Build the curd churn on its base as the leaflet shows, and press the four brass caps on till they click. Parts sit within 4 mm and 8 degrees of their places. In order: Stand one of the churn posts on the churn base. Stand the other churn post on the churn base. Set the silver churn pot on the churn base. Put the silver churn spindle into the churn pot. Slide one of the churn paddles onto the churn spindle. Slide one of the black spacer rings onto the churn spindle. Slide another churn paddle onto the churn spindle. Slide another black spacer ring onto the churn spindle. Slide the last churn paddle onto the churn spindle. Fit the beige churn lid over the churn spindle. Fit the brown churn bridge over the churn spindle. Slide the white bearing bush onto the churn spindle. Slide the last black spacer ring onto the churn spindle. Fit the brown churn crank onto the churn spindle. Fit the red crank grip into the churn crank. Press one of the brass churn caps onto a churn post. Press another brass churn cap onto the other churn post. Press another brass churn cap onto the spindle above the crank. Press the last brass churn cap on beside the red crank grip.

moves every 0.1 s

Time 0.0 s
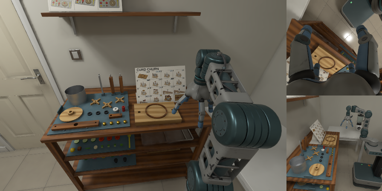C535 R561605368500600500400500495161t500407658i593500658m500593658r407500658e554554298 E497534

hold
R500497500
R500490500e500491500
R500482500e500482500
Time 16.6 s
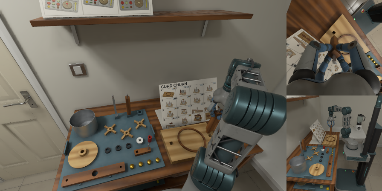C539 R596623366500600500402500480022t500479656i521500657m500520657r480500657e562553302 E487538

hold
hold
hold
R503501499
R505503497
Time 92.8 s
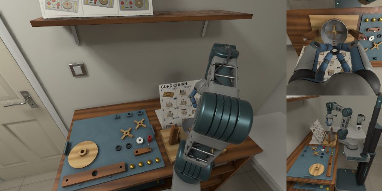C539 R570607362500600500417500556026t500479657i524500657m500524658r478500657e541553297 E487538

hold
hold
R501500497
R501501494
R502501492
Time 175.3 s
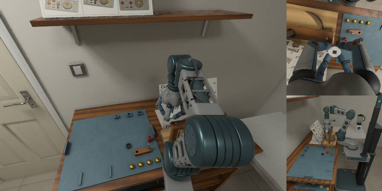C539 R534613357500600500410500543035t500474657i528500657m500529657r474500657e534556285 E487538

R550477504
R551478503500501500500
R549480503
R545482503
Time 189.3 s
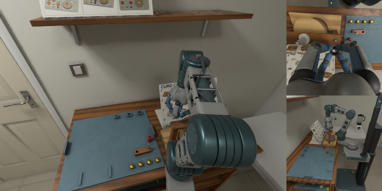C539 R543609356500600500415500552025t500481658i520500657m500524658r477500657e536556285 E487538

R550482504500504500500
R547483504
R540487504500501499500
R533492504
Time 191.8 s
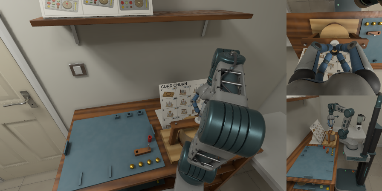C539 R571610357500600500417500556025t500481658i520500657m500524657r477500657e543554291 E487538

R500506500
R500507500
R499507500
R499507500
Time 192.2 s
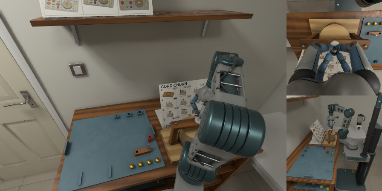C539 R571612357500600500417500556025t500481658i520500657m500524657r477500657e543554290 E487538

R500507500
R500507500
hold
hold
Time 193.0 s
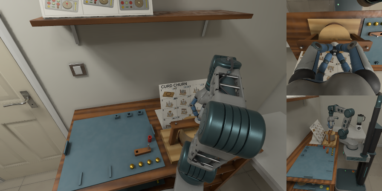C539 R571616357500600500417500556025t500480659i520500657m500524657r477500657e543554290 E487538

R500511500
R500512500
R500509500
R500505500
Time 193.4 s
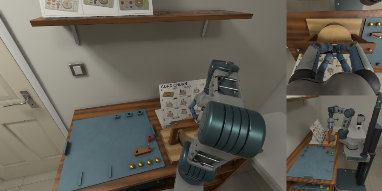C539 R571620357500600500417500556025t500481659i520500657m500524657r477500657e543554290 E487538

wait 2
Rt500505498i494500498m500492497r505500498
Rt500502499i498500499m500497499r502500499
Rt500499500i501500500m500501500r499500500
Rt500497500i503500500m500503500r497500500
Rt500495500i505500500m500505500r495500500
Rt500487499i510500500m500510500r490500500
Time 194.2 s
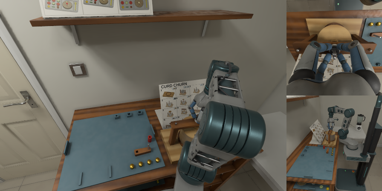C539 R571620357500600500417500556034t500476659i525500657m500529658r472500657e543554290 E487538

Rt500491499i507500500m500506500r494500500
Rt500496499m500500499r499500500
hold
Rm500498500
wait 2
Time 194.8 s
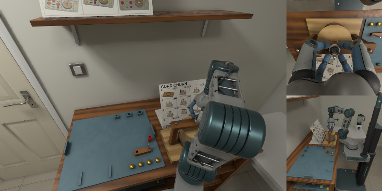C539 R571620357500600500417500556043t500469658i530500657m500531657r470500657e543554290 E487538

R500495500t500490500i510500500m500510500r490500500
R500489500
R500484500
R500481500t500498500m500503500
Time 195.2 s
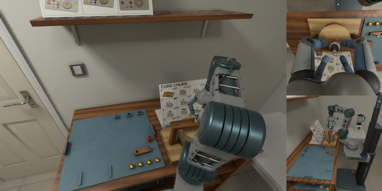C539 R571615357500600500417500556062t500460658i539500657m500540657r460500657e543554290 E487538

R495480499
R488481498
R475487496
R463494494
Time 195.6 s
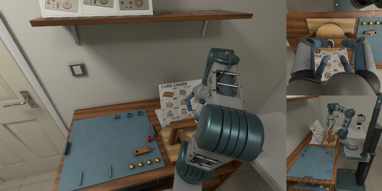C539 R563608355500600501417500556062t500460658i540500657m500540658r460500657e541554288 E487538

R453502492
R448507490e483507482
R446512488499499500500e485508481
R446515487499498500500e490508482
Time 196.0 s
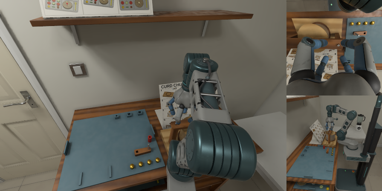C539 R542612351500600500416500555062t500460658i540500657m500540658r460500657e534557281 E487538

R447518488
R448521489500498500500
R450526489
R453529489500499500500
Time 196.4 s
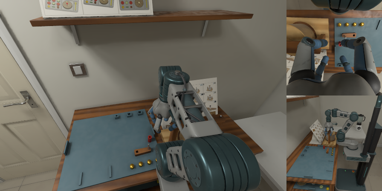C539 R520622346501600500415501553062t500460658i540500657m500540658r460500657e532560275 E487538

R456533490500499501500
R458535491
R460536490
R464533490
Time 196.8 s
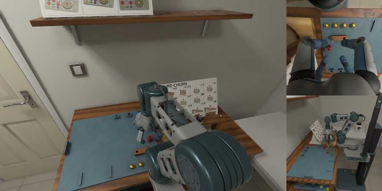C539 R503637342501600500415501552062t500460658i540500657m500540658r460500657e529560275 E487538

R477524494500500501500
R490515498
R496510499
R497510500
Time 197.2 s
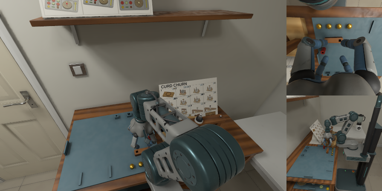C539 R497643340500600500415500552062t500460658i540500657m500540658r460500657e527559278 E487538

R496510501e515497514
R497510500e534495526
R499509499e535495528
R500508499e525495522
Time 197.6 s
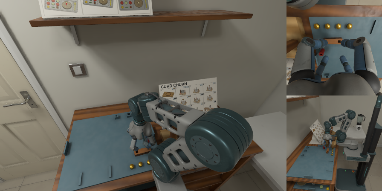C539 R496648340501600500415501552062t500460658i540500657m500540658r460500657e537557286 E487538

R499506499e513497513
R500504500e505498506
R500503500e503499503
R500502500e502499503
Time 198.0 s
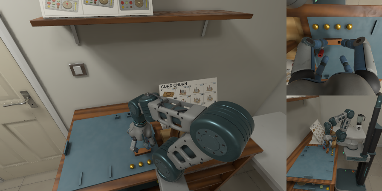C539 R496649340500600500415500552062t500460658i540500657m500540658r460500657e540556291 E487538

Re502499502
hold
hold
R500509500e504496512
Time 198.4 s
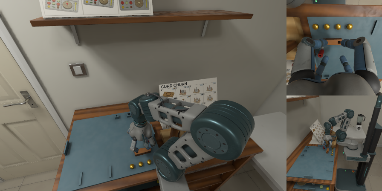C539 R496650340500600500415500552062t500460658i540500657m500540658r460500657e541556291 E487538

R500518500e506493522
R501527500e501492529
R500532499e494494529
R500532499e490496525
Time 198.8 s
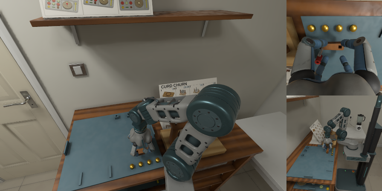C539 R496662340501600500415501552062t500460658i540500657m500540658r460500657e540553302 E487538

R500527500e489499519
R501519500e491500513
R500513500e493501509
R500507500
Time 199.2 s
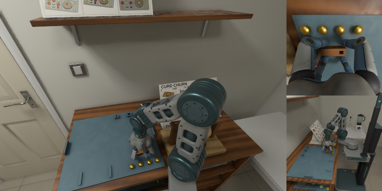C539 R496670340500600500415500552062t500460658i540500657m500540658r460500657e536552309 E487538

hold
hold
hold
Rt500505500i495500500m500495500r504500500
hold
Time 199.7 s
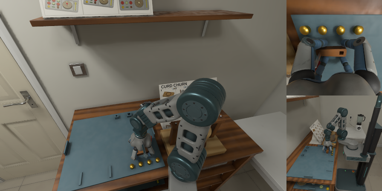C539 R497670340500600500415500552060t500461658i539500657m500540658r460500657e536553309 E487538

Rt500505500i495500500m500495500r504500500
Rt500505500i495500500m500495500r504500500
Rt500505500i495500500m500495500r504500500
Rt500505500i495500500m500495500r504500500
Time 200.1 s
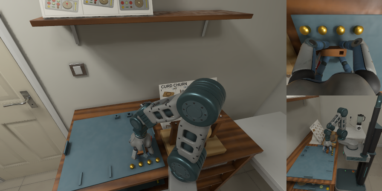C539 R496670340500600500415500552047t500468658i533500657m500533658r466500657e536552309 E487538

Rt500505500i495500500m500499500r504500500
Rt500505500i501500500r504500501
Rt500500499r504500501
Rt500505498i490500497m500489497r507500498
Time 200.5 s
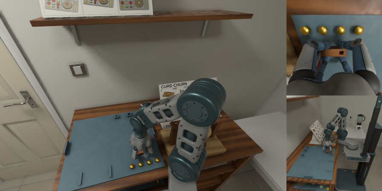C539 R497670340500600500415500552043t500471658i533500658m500533658r469500658e536552309 E487538

Rt500511495i480500492m500481492r515500493
Rt500516493i475500489m500475489r522500489
R500496500
R500489500t500514494m500477490
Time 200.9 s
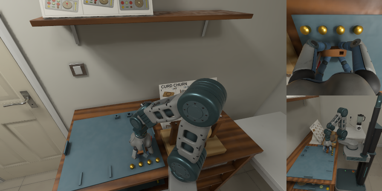C539 R496669340500600500415500552038t500473656i529500657m500530657r471500657e536552309 E487538

R502479501r520500491e519499492
R506469501e528499489
R512461503e533500485
R517455504e534501481
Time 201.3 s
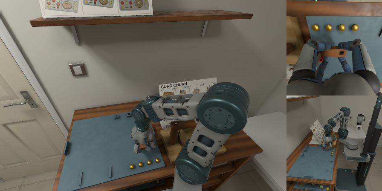C539 R500655341500600500415500552038t500473656i529500657m500530657r471500657e547552304 E487538

R520452505499501500500
R522451506
R522452507
R522452506
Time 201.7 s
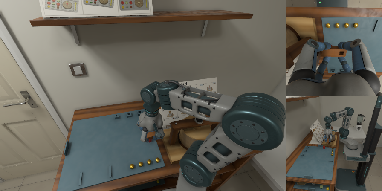C539 R509634343499600500415499553038t500473656i529500657m500530657r471500657e559553295 E487538

R525454506500501499500
R530456508
R535461509
R540467510500501499500
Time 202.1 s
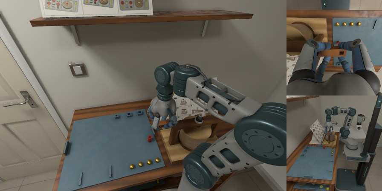C539 R522616347500600500416499554038t500473656i529500657m500530657r471500657e563554288 E487538

R545474511
R548479513
R549483514499501500500
R550487514
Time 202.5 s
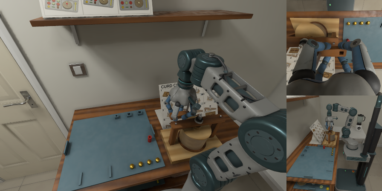C539 R542607352500600500416500555038t500473656i529500657m500530657r471500657e564554284 E487538

R551488513500501500500
R552488514
R550489513
R546490512
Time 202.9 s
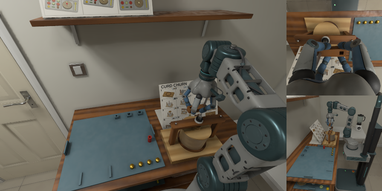C539 R563602357499600500417499555038t500473656i529500657m500530657r471500657e564553286 E487538

R540492511
R533496510
R523502510
R512509509t500513495m501477490r521500490
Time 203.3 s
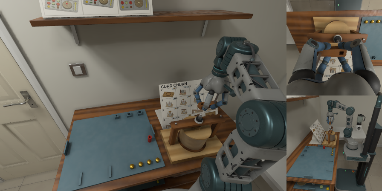C539 R575601361499600500417499555038t500473656i529500657m500530657r471500657e566552291 E487538

R505511508m501477490
R501509505m501477490
R499506503m501477490
R498504502m501477490
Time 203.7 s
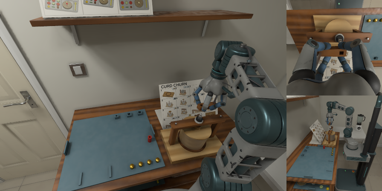C539 R575605363500600500417500555038t500473657i529500657m500530657r471500657e566552293 E487538

R499503501m501477490
R499503501m502477490
Rm502477490
Rm502477490
Rm502477490
